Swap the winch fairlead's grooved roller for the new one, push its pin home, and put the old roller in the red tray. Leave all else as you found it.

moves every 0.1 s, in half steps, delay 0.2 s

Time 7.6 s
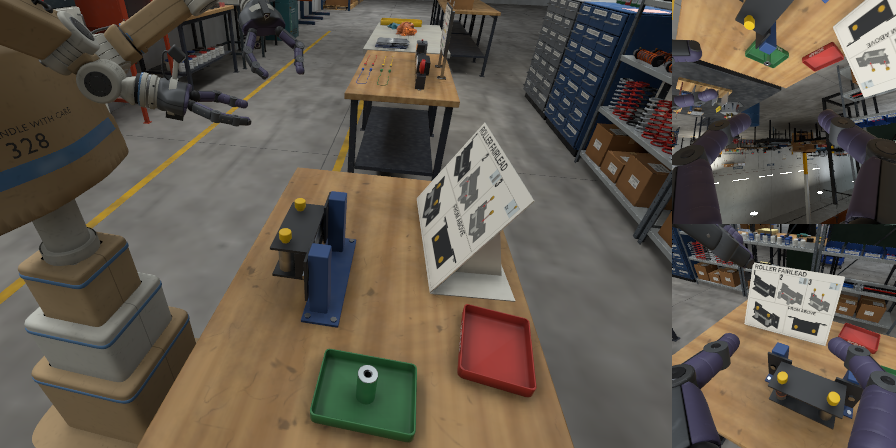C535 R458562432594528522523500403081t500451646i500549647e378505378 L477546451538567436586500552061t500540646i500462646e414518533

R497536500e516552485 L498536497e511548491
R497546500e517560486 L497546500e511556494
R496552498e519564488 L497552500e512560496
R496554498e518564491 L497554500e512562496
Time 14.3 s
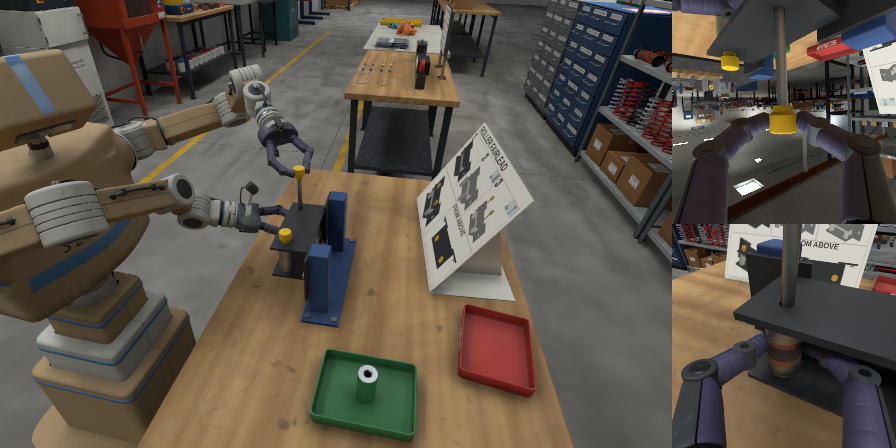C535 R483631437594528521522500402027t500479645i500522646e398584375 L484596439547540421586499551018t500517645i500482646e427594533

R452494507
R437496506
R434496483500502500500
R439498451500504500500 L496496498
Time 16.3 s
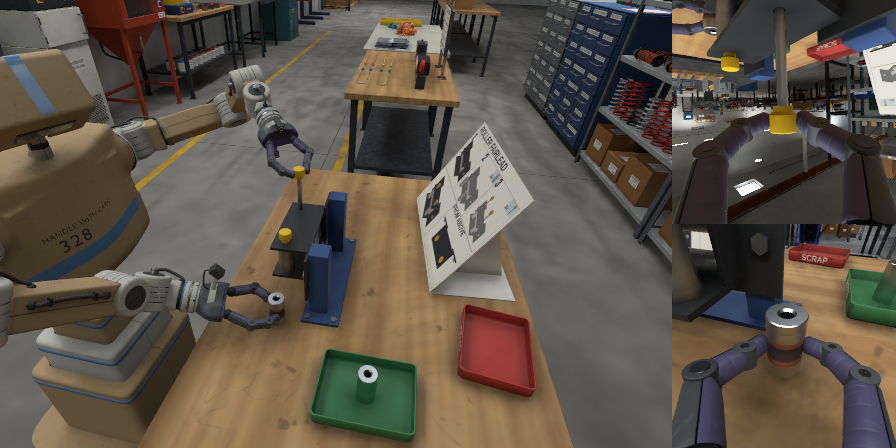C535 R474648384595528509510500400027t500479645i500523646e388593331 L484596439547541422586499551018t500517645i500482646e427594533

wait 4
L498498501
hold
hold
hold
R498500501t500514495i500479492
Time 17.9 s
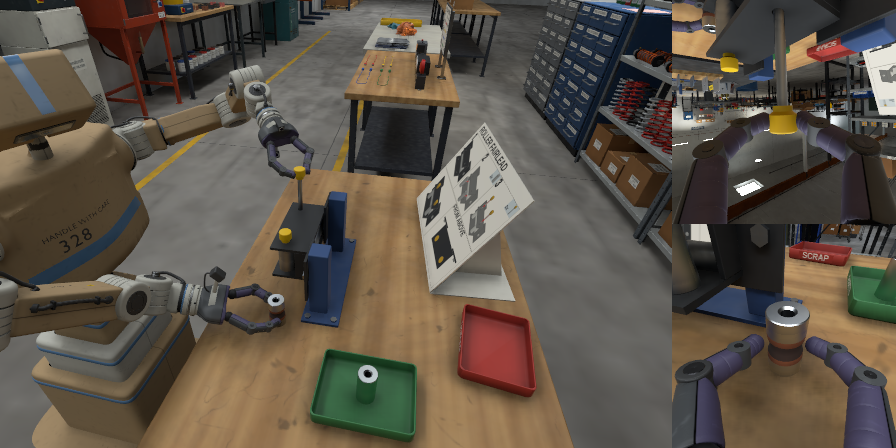C535 R474649384595528510510500400043t500470646i500530646e388594331 L485596439547541422586499551018t500517645i500482646e427594533

R492452499
R492434493
R505434474500502500500
R521446448500504500500
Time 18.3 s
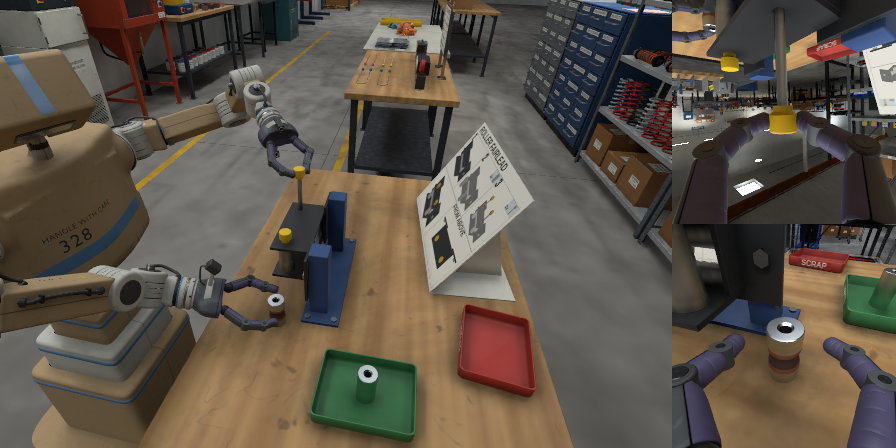C535 R473642384596528510510501401072t500456646i500544647e386591330 L484596439547541422586499551018t500517645i500482646e427594533

R540474428500506500500
R552498417500506500500
R558512412500506500500
R558512412499506498500
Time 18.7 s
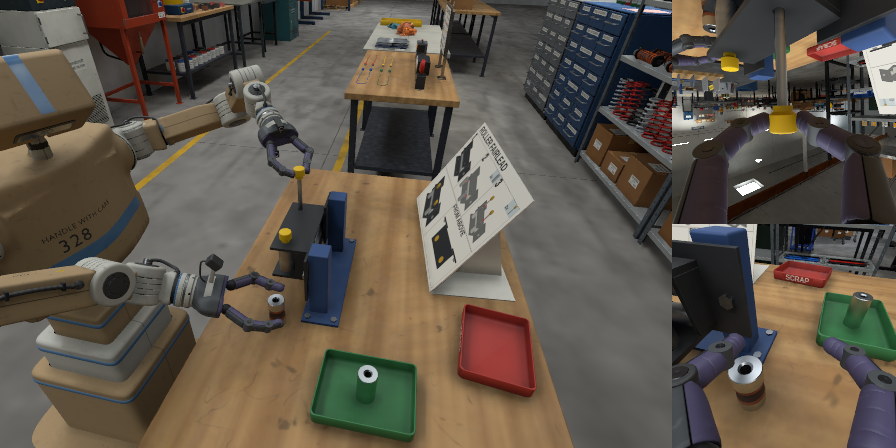C535 R479634373596528507507501400072t500456646i500544647e381587325 L484596439547541422586499551018t500517645i500482646e427594533

R557514410499506498500
R553512415500506500500
R548510422500506500500
R541508435
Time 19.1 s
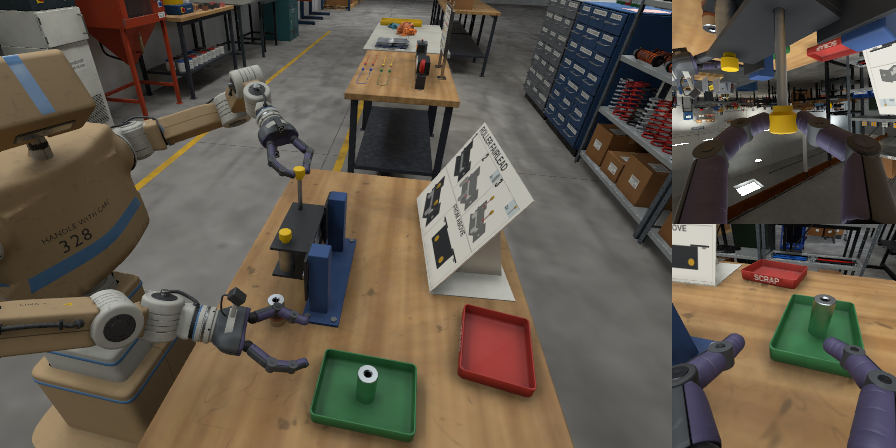C535 R492638355596528503503500400072t500456646i500544647e381592323 L484596439547541422586499551018t500517645i500482646e427594533

R528506455499504498500
R516502475
R507498489
R500498497
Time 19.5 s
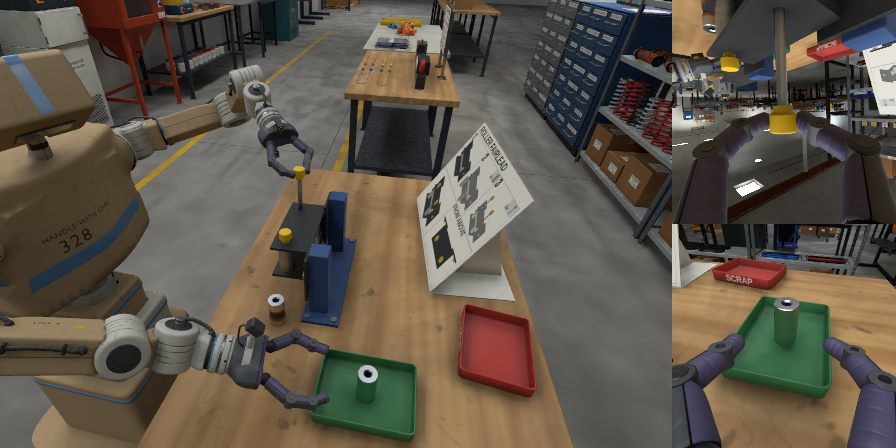C535 R500640343596528500500500400072t500456646i500544647e383596324 L484596439547541422586499551018t500517645i500482646e427594533

hold
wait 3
R498496504
hold
hold
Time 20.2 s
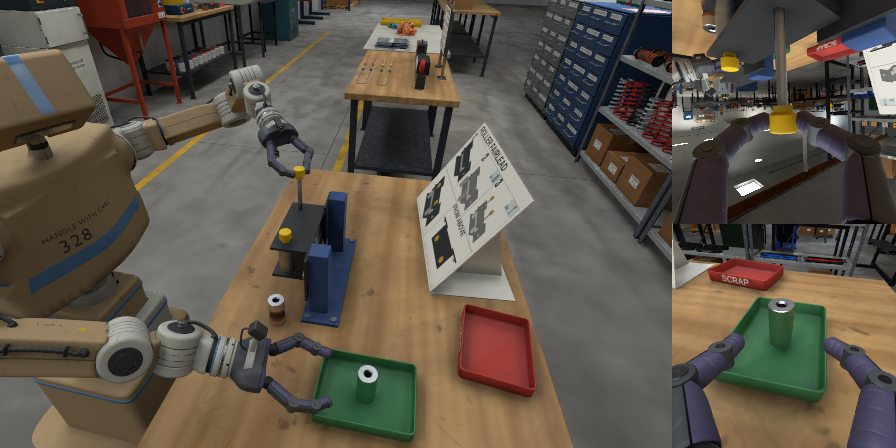C535 R501640342596528500500500400072t500456646i500544647e383597324 L484596439547541422586499551018t500517645i500482646e427594533

hold
R508504501t500505500i500495500
R521512501
R540522502t500505500i500495500
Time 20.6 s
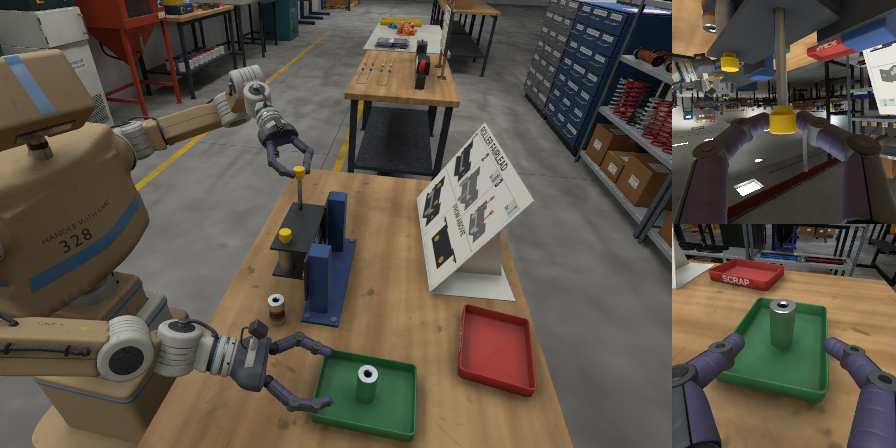C535 R501640342596528500500500400072t500456646i500544647e383597324 L484596439547541422586499551018t500517645i500482646e427594533

R554528504t500505500i500495500
R552524502t500505500i500495500
R544516501t500505500i500495500
R531506501t500505500i500495500
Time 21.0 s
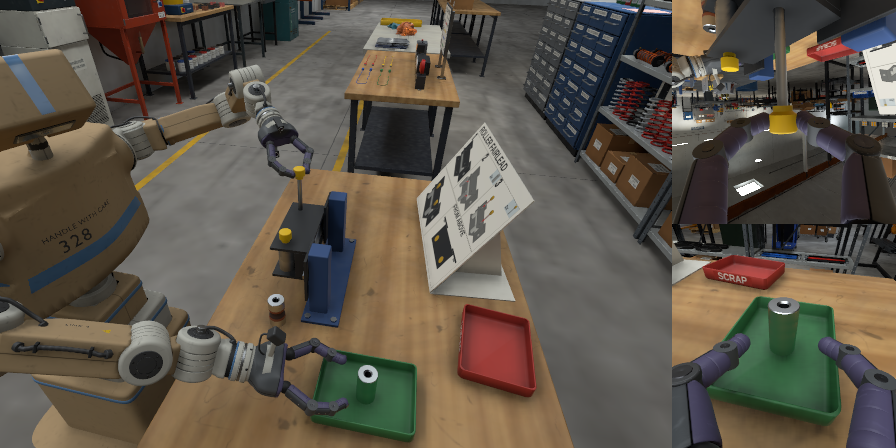C535 R509644342596528500500500400061t500462646i500539647e390603331 L484596439547541422586499551018t500517645i500482646e427594533

R521502501t500504500i500495500
R510498500t500504500i500495500
Rt500504500i500495500
Rt500504500i500495500
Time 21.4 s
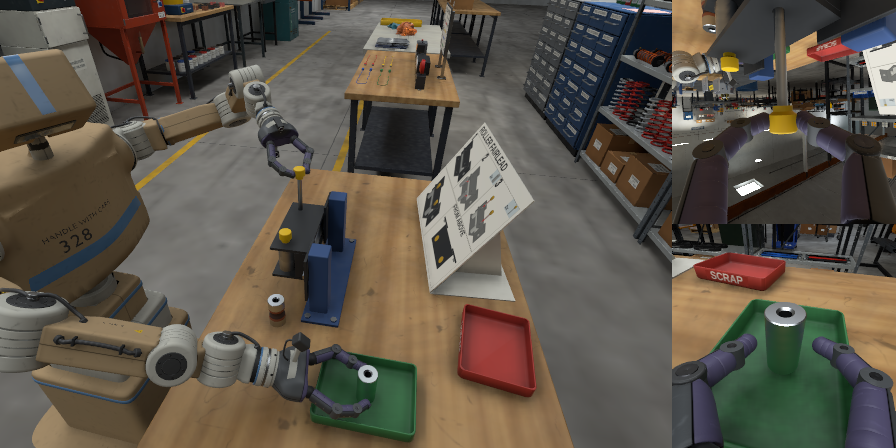C535 R517647342596528500500500400049t500468646i500533647e395609339 L484596439547541422586499551018t500517645i500482646e427594533

Rt500504500i500495500
Rt500504500i500495500
Rt500504500i500495500
Rt500504500i500495500
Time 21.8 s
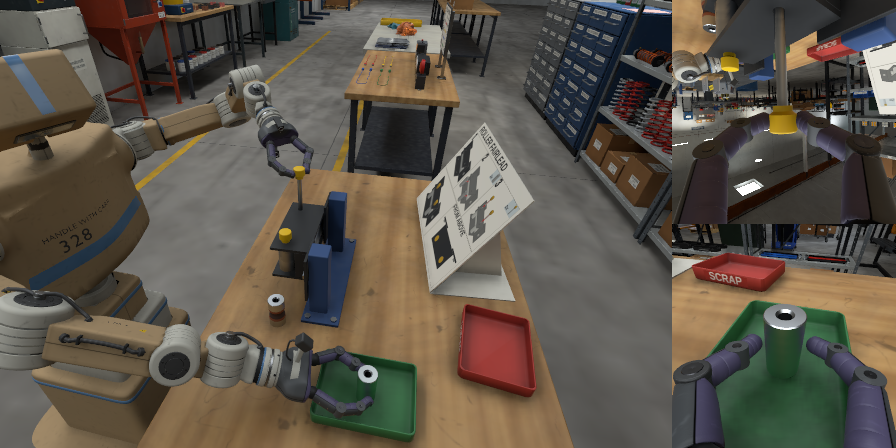C535 R518647342596528500500500400038t500473646i500528647e396610340 L484596439547541422586499551018t500517645i500482646e426594534

Rt500501500i500495500
Ri500498500
Rt500511496i500484494
Rt500522492i500470486
Rt500528488i500461479
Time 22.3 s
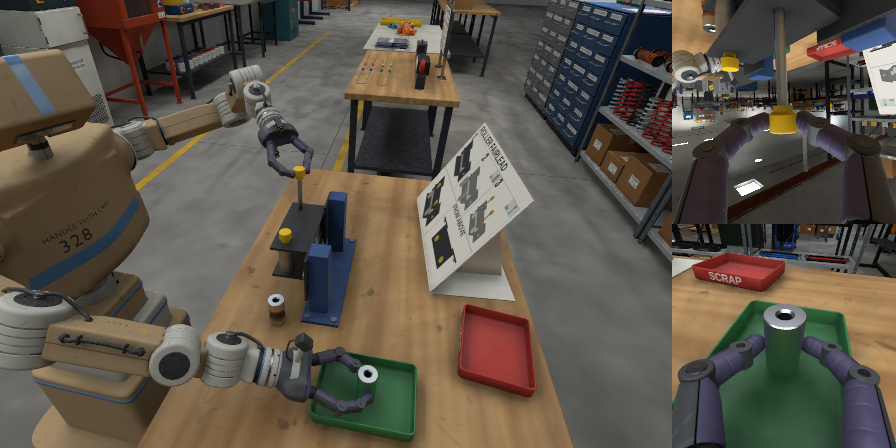C535 R518647342596528500500500400030t500476646i500522647e396610340 L484596439547541422586499551018t500517645i500482646e426594534

R494496502
Rt500527488
R493496501
hold
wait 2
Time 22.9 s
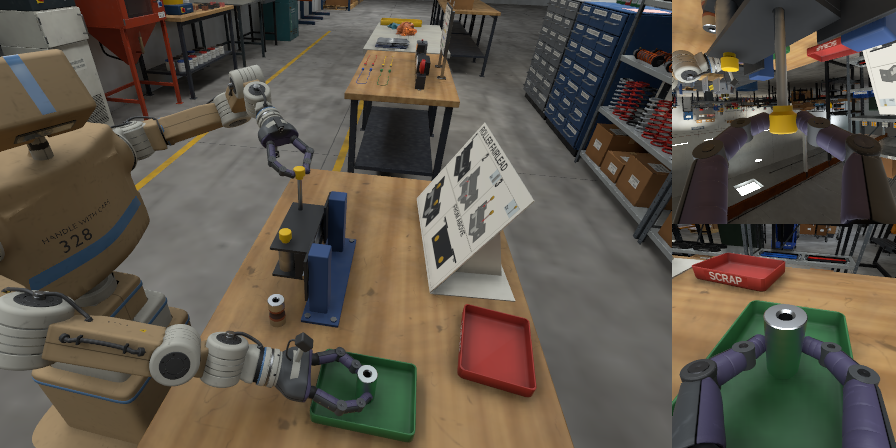C535 R518647343596528500500500400027t500478645i500522646e396610340 L484596439547541422586499551018t500517645i500482646e426594534

R496486501
R496472501
R496444501502500499500
R490424503
R469422519500496497500
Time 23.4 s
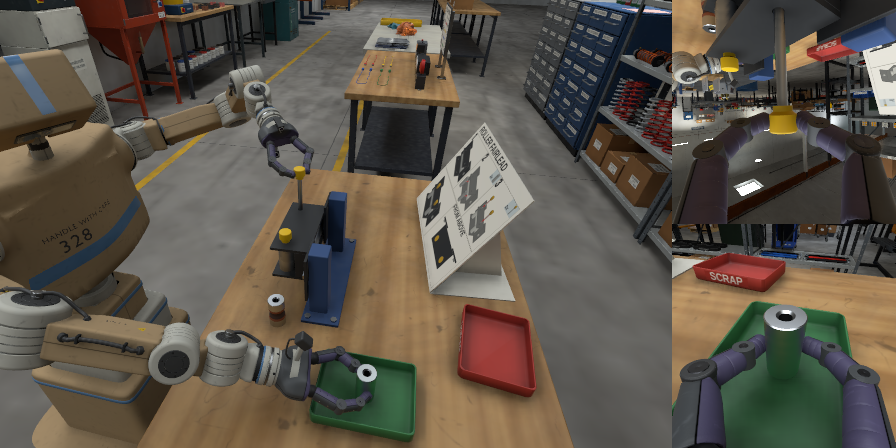C535 R517646343596528500500500400027t500478645i500522646e395608339 L485596439547541422586499551018t500517645i500482646e426594534

R445436540498494497500
R423460555499492496500e460444458
R415482563499490496500e465460464
R409494568499490496500e466474466
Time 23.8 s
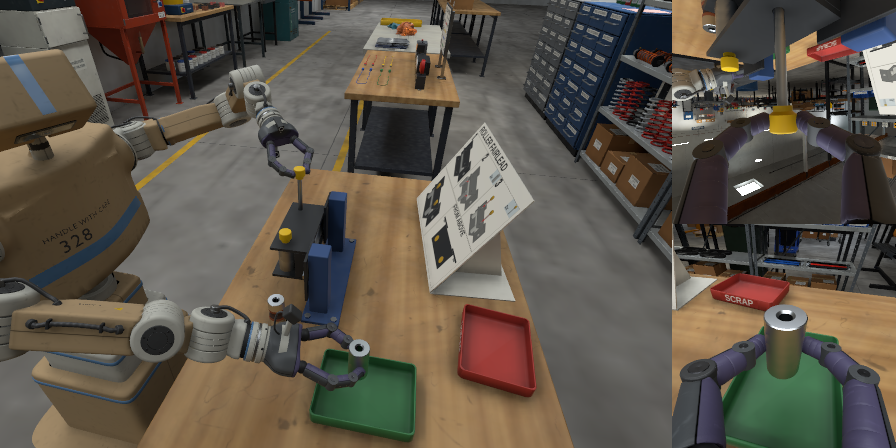C535 R512632346596527501502500400027t500478645i500522646e390597333 L484596439547541422586499551018t500517645i500482646e426594534

R410494570499490496500
R410494570499490496500
R410494570499490496500
R410494570499490496500
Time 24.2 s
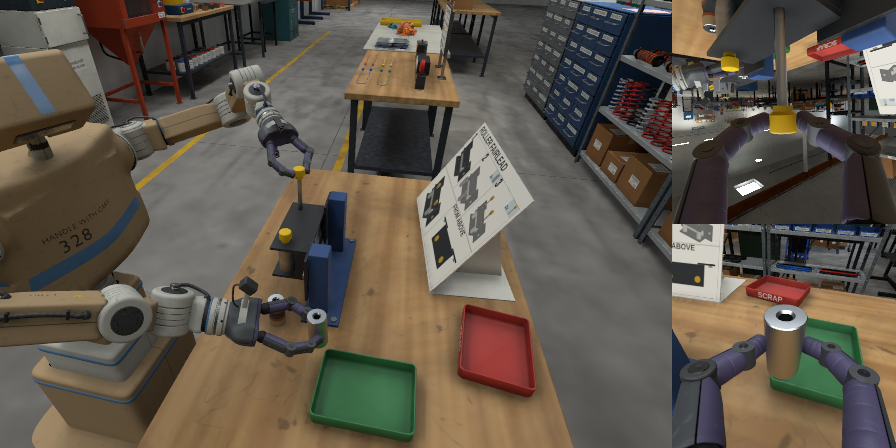C535 R494630359597523507508499400027t500478645i500522646e382589325 L484596439547541421586499551018t500517645i500482646e426594534

R412496569499490496500
R414496569498490494500
R418496574498490494500e504496505
R430496582499490496500e518488524
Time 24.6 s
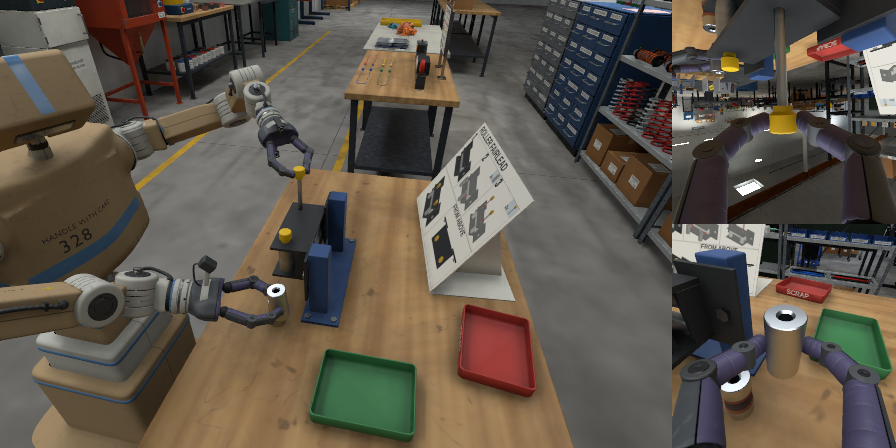C535 R476630373597520513514498401027t500478645i500522646e377587321 L484596439547541421586499551018t500517645i500482646e427594534

R446496590499492498500e535486541
R465498595499494498500e552486563
R486498597e560496577
R502500594
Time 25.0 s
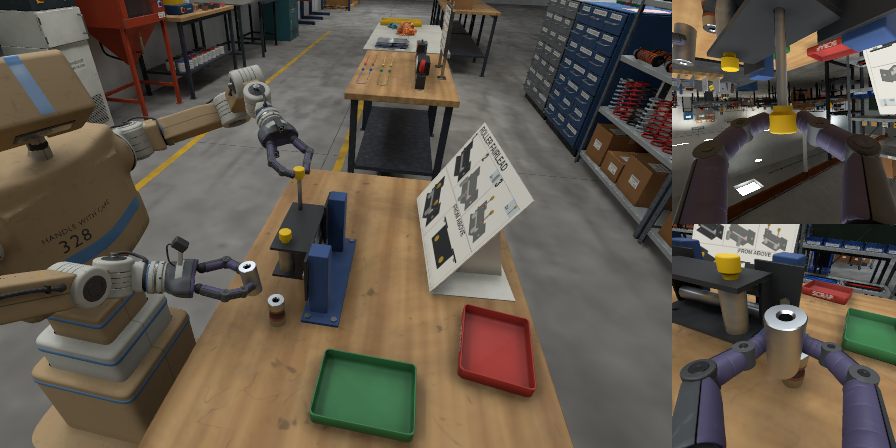C535 R462629389596518519520496402027t500478645i500522646e379585325 L484596439547541422586499551018t500517645i500482646e427594533

R512498594
R516496592500500500500
R516498589
R516498592e538538585
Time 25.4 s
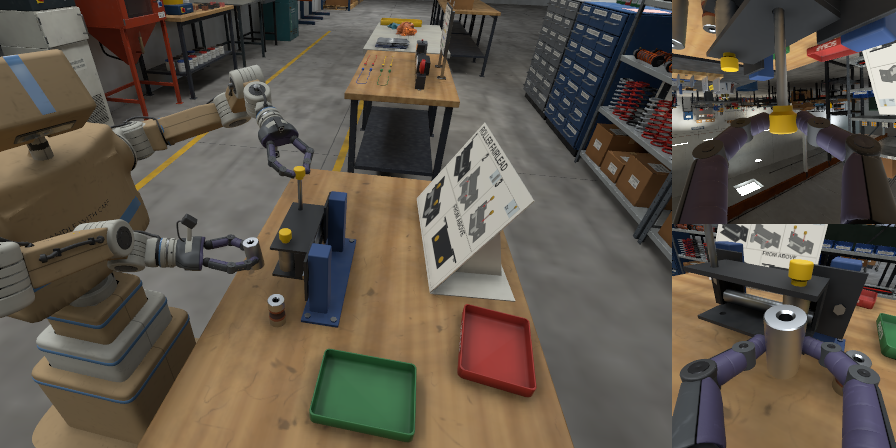C535 R461630409596517521522496403027t500478645i500522646e392588341 L485596439547541422586499551018t500517645i500482646e427594533

R515498587e527530580
R515498585
R513498576
R507496555
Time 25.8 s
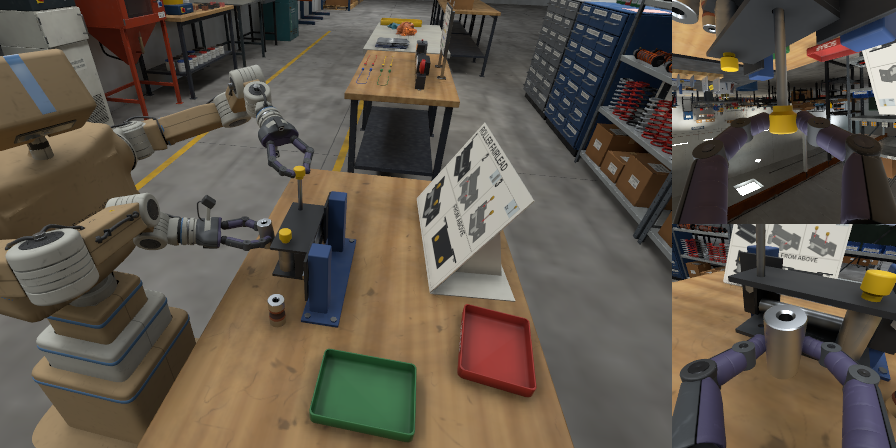C535 R466630427596517521522496403027t500478645i500522646e400596359 L485596439547541422586499551018t500517645i500482646e426594533

R500496533
R498496514
hold
hold
